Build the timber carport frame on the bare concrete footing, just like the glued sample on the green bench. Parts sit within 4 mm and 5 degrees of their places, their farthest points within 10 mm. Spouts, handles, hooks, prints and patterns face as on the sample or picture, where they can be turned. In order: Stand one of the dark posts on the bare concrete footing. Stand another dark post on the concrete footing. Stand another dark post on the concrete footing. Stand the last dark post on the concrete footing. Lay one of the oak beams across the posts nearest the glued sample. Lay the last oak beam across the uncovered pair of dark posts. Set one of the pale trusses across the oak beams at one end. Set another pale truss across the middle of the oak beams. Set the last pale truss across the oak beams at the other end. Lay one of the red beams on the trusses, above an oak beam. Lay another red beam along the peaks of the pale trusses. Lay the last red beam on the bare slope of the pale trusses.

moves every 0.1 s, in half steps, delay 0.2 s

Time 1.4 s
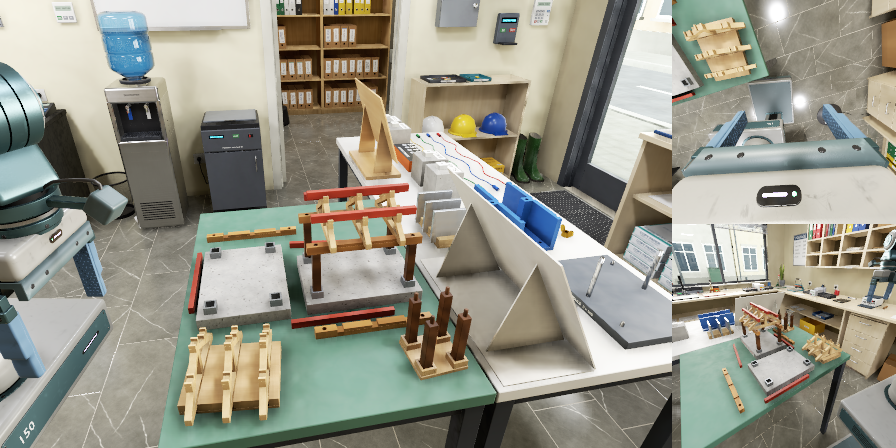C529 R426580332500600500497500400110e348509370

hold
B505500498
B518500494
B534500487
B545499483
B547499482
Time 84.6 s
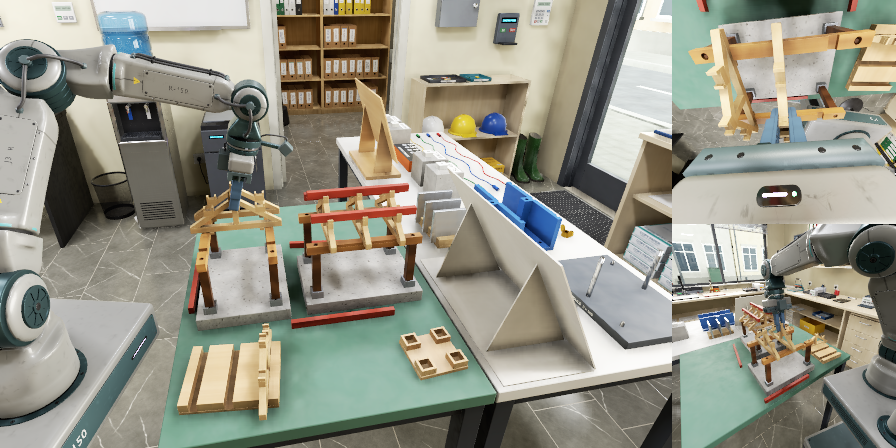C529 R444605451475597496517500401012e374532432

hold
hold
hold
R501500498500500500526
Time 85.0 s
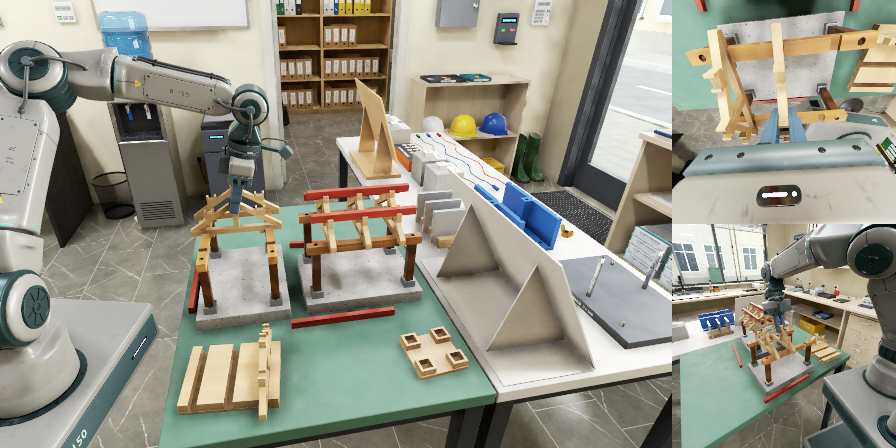C529 R444606451475597496517500401012e374533432

hold
R498500499
hold
R500500500
hold
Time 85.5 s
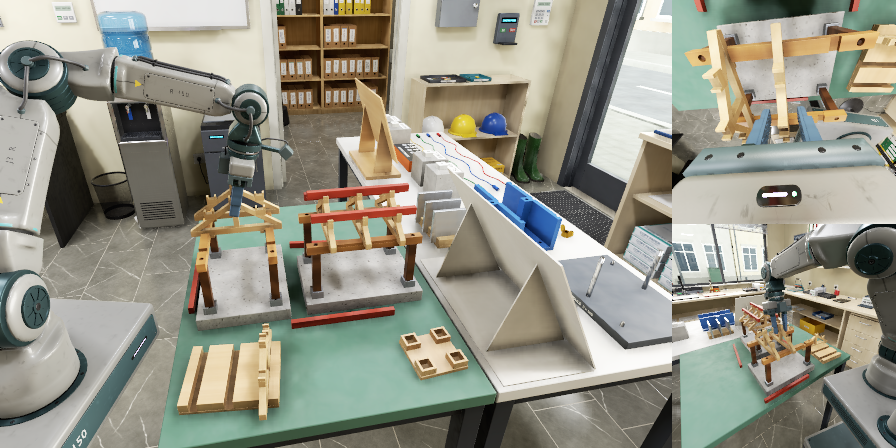C529 R444606451475597496517500401038e374533432

hold
hold
R500482500
R499462497
R502444489501494498500
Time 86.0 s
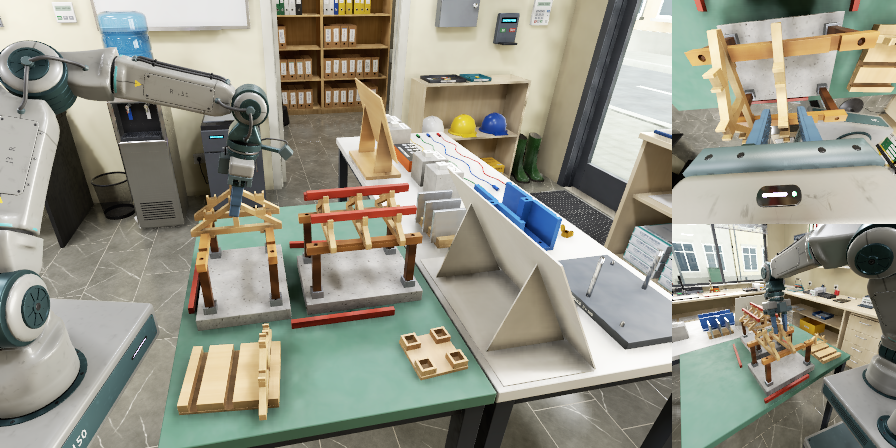C529 R444606451475597496517500401038e374533432

R506436478501488498500
R511448465499480497500
R518470450500470496500
R523498434501460494500
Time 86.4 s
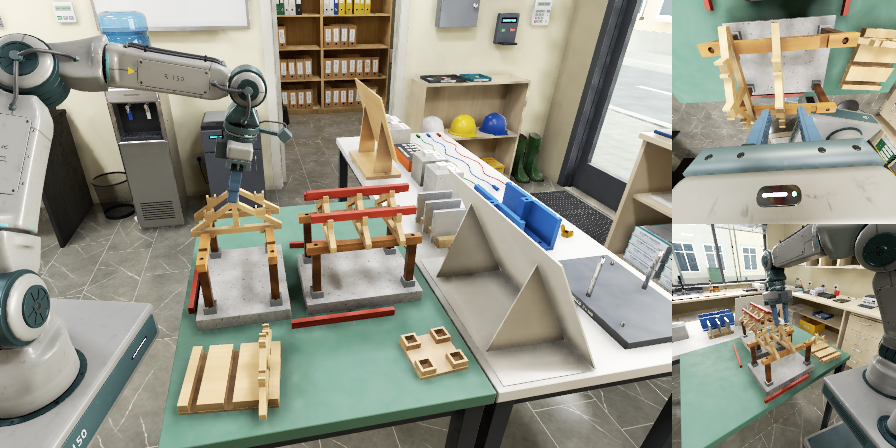C529 R444596449476597495521501402038e374529428

R527522419502452492500
R530542411505446491500
R531552409505444491500
R532556407505442491500
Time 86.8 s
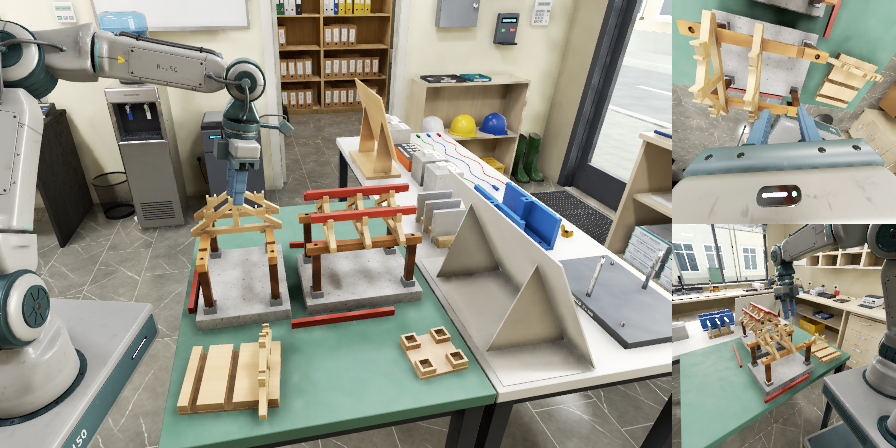C529 R449594435483598491548500412038e374524420

R532558407507442492500
R532558407507442492500
R532556407509442493500
R531556409508442495500
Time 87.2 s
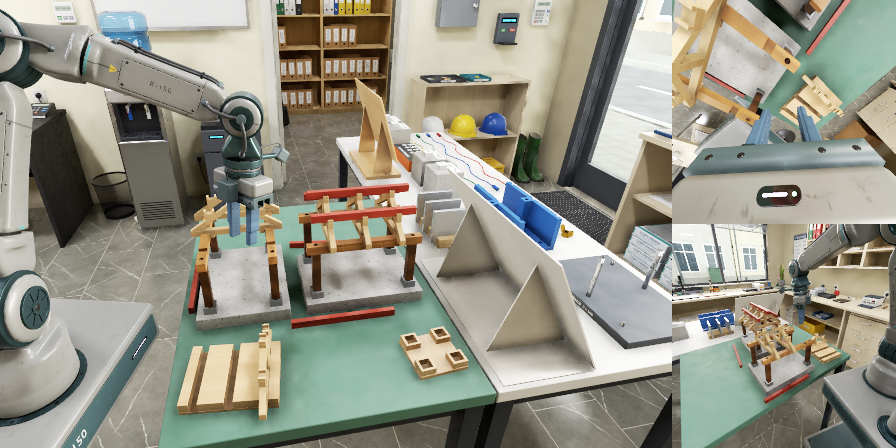C529 R456606415492599491580501440038e378518409

R531556412508444495500
R528552417508448495500
R523546425508452498500
R517540447505464499500
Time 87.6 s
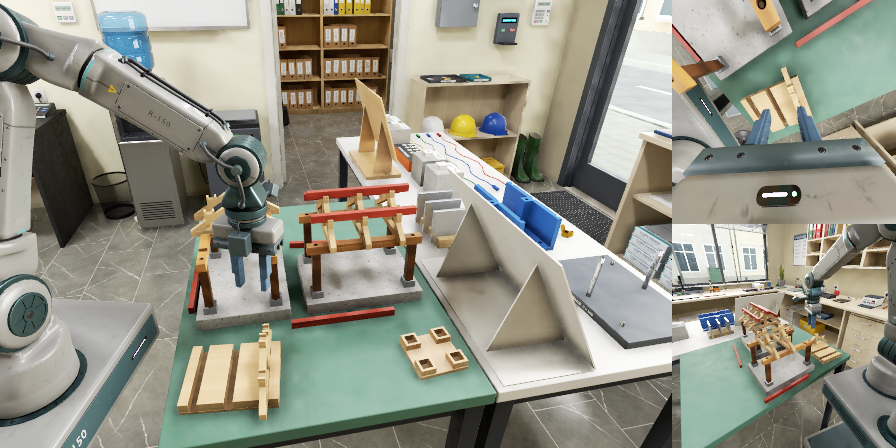C529 R462619395498600496598501480038e387516400

R512534468503478499500
R504526486500490500500
R500520496
R500510500
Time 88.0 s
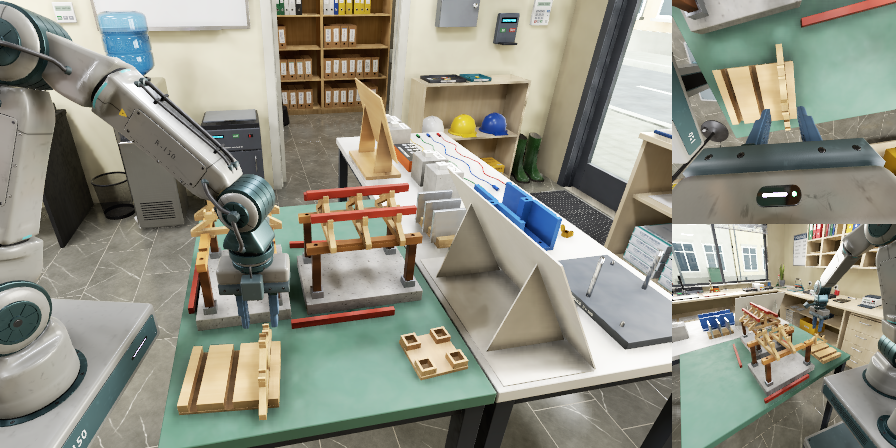C529 R466628383499600500600500506038e396517397

hold
hold
R500508500
R500516500
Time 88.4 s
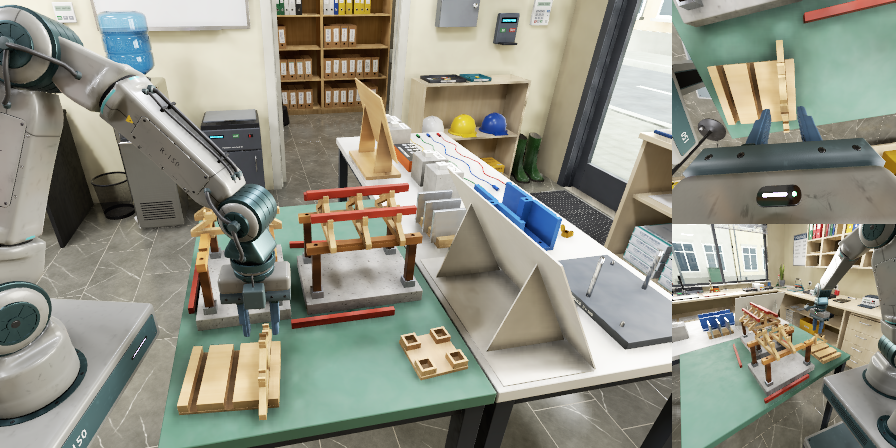C529 R466630383499600500600501508038e398518398

R500526500500502500500
R498532499
R499534502
R500530500e521508503
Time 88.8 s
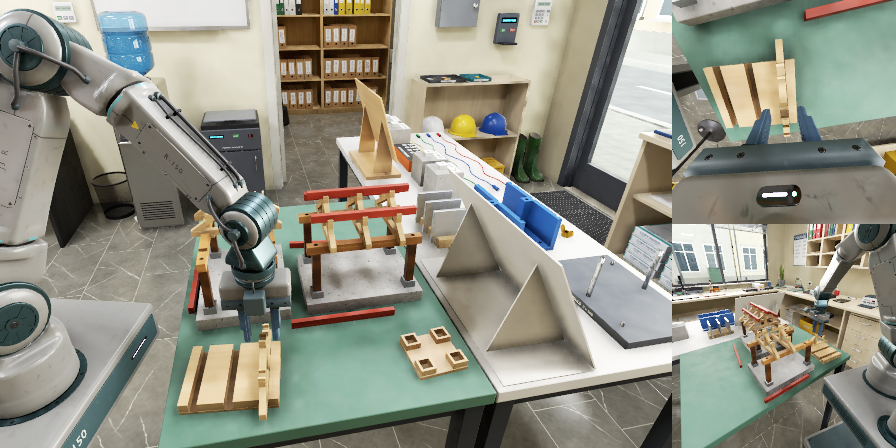C529 R466635383499600500600501507038e400519400

R500524500
R498516499
R500510500
R500506500e503506511
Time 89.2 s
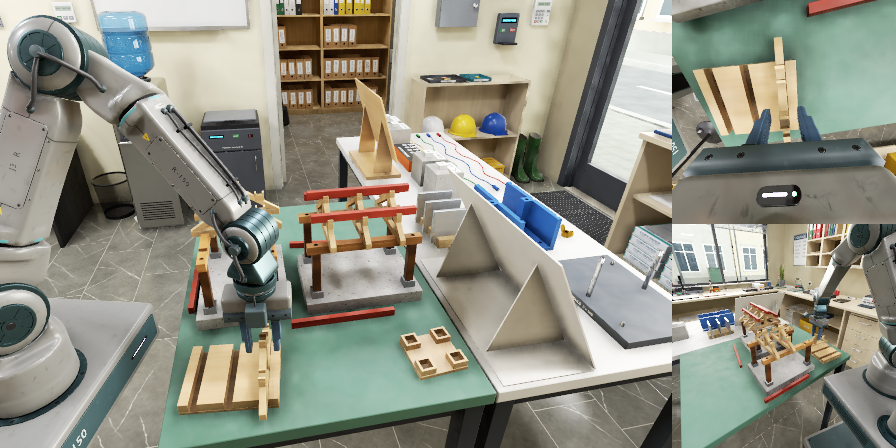C529 R466641383499600500600501507038e405521401

hold
hold
hold
R500500500500500500462
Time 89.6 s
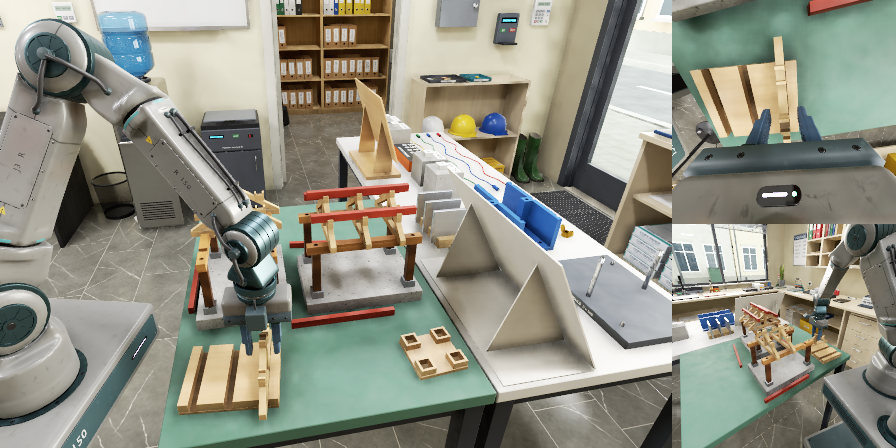C529 R466642383499600500600501507038e405522403

hold
hold
hold
hold
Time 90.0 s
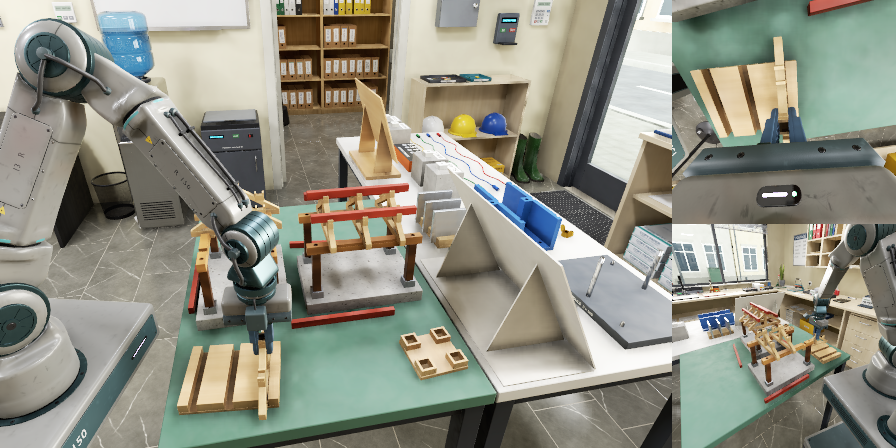C529 R466642383499600500600501507012e405522403

hold
R500488500
R498474499
R496460500500502500500
R487452502500506500500
R466446510500516500500
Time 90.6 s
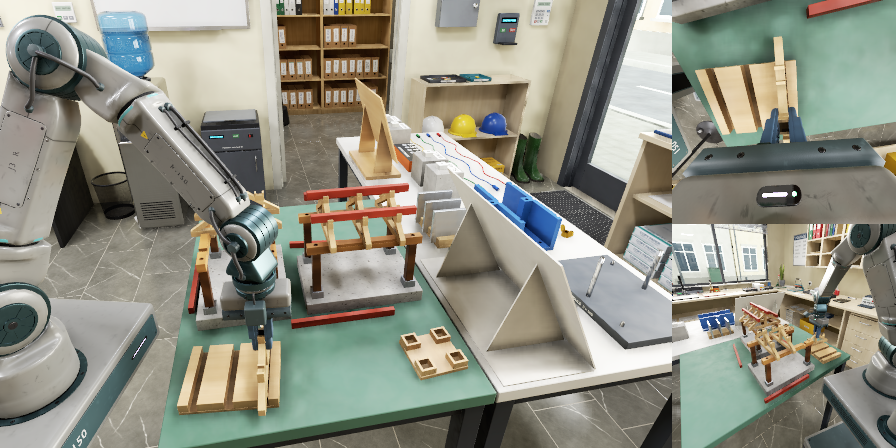C529 R466638383500600500600500506012e404521402

R443444517502528501500
R436450522502534501500e418462426
R439458524501534503500e434466391
R445462526501534503500e452476353
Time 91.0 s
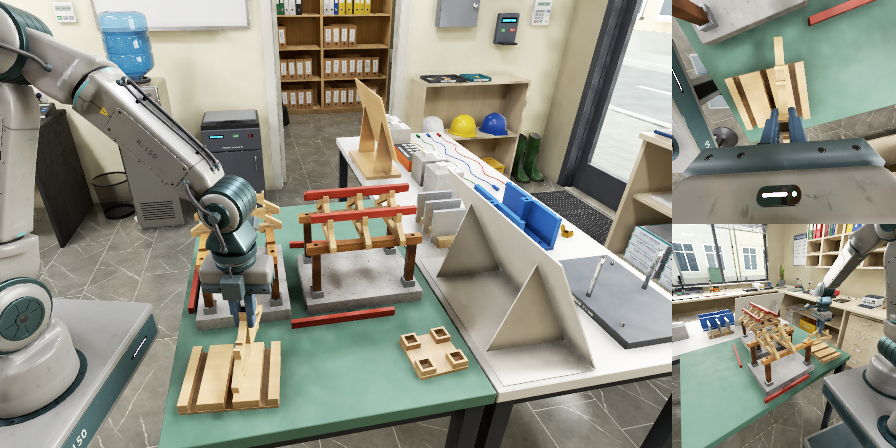C529 R457626386500600501600500491012e390515396

R448462529501536503500e474490336
R453460533502540501500e486504359
R457456537500542500500e486508406
R460448548499550502500e482506448
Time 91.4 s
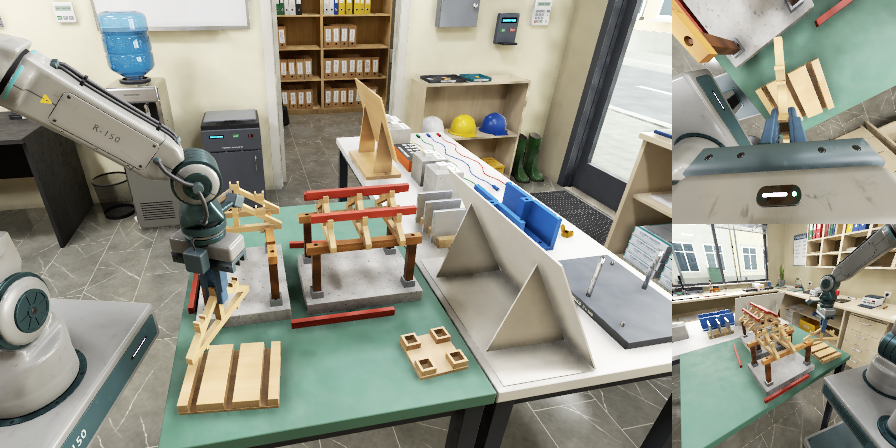C529 R445618392499600501594501466012e379510366

R466442561501556503500e490504473
R480440569502556501500e504504489
R492440572502556501500e515500509
R507442579501558503500e518494541
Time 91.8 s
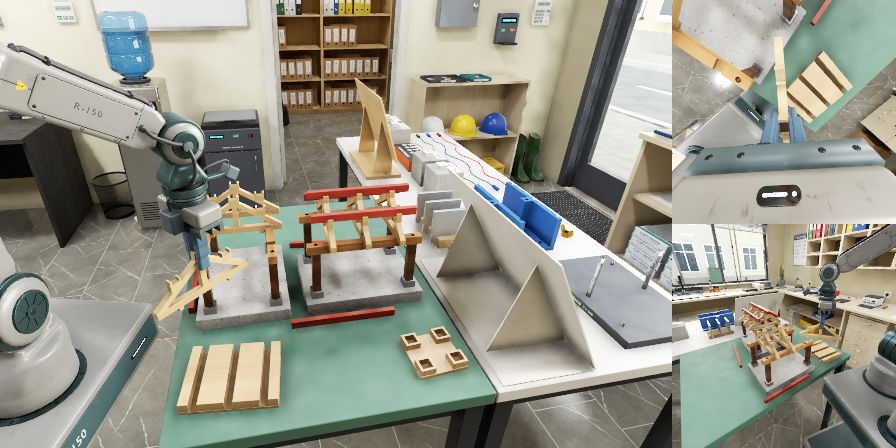C529 R438606403500600500575500434012e376511352

R520446584501558503500e511490572
R533454582500552500500
R538466574501544498500
R534484560501534498500
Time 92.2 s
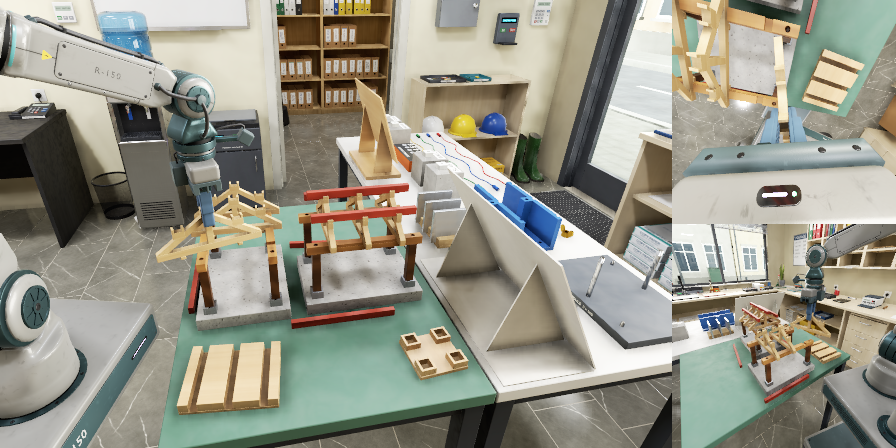C529 R440594420499600500541501409012e379510360

R528500542500524500500
R518512525500514500500
R508520510501506498500
R502520501
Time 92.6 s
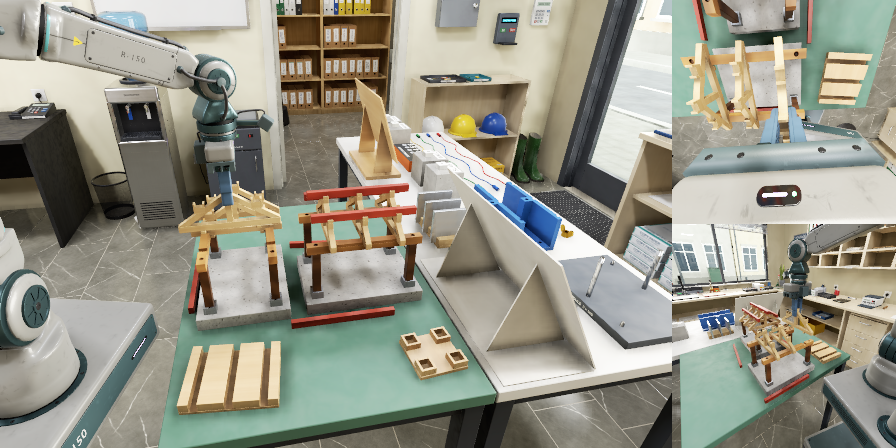C529 R447592432500600500519500402012e378510381

R500514500
R500510500
R501508498
hold
